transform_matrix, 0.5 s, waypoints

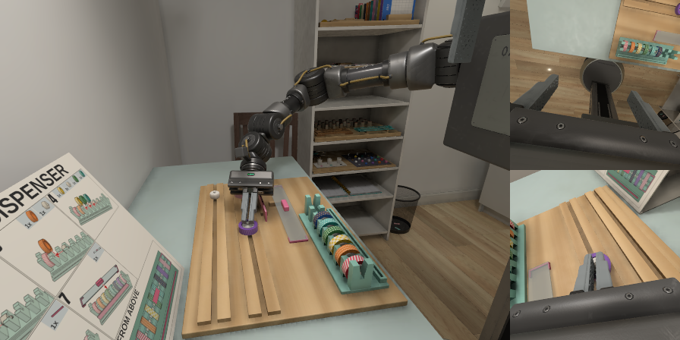R 603 -127 51, 16 82 -55, 98 -18 1, 6. L 362 175 392, 0 0 -100, 0 -100 0, 110. Camera 607 422 389, -4 -93 -37, -100 6 -4
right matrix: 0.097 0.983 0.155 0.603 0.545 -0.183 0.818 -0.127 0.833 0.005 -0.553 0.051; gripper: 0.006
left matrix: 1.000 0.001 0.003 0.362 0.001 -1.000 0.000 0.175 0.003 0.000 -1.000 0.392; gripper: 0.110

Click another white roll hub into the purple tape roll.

right matrix: 0.110 0.982 0.157 0.604 0.567 -0.191 0.801 -0.127 0.817 0.001 -0.577 0.053; gripper: 0.052
left matrix: 1.000 0.002 0.000 0.365 0.002 -1.000 0.000 0.174 0.000 0.000 -1.000 0.391
